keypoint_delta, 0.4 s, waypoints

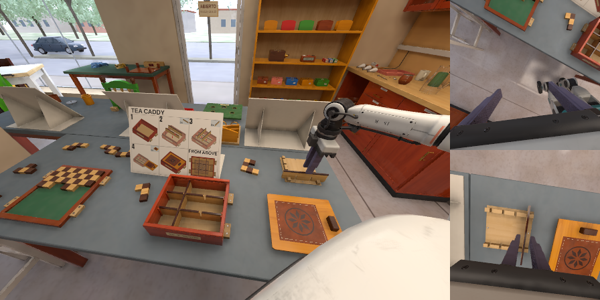R 347 459 431, 0 100 0, -13 0 -99, 26. L -480 223 -9, 0 100 0, 88 0 48, 128. Base. Head -29 40. Camera 540, 0 64 77, 100 0 0

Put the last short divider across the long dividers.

R498541499501500501501501501 L500500500 B500500500
